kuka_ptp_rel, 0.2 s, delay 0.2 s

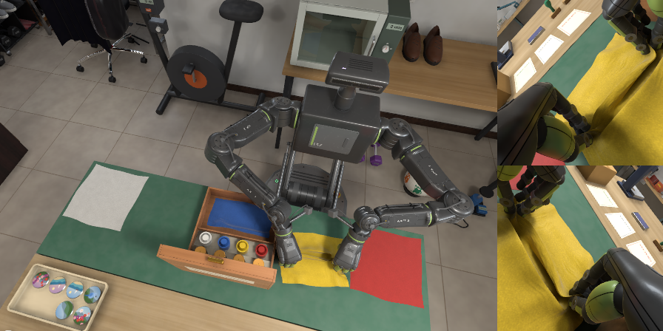R joints 102 35 -111 101 72 -43 42, 533 -65 775, 2 1 -100, 82 58 3, 0, tips 15 37 124, 21 48 125, 3 45 124, -13 47 122, -27 49 110. L joints 87 40 -91 112 53 -70 66, 507 95 775, 2 -1 -100, -97 23 -3, 0, tips 15 -33 124, 21 -47 124, 8 -47 125, -13 -47 122, -28 -49 110. Torso joints 231. Base. Camera 862 -153 1864, -53 -12 -84, -24 97 1

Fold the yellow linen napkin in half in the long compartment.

R: PTP_REL {A1 0.32, A2 0.13, A3 0.21, A4 0.21, A5 0.34, A6 -0.31, A7 -0.14}
L: PTP_REL {A1 0.29, A2 0.09, A3 0.23, A4 0.18, A5 0.36, A6 -0.28, A7 -0.12}
L: GRIP(0.5)
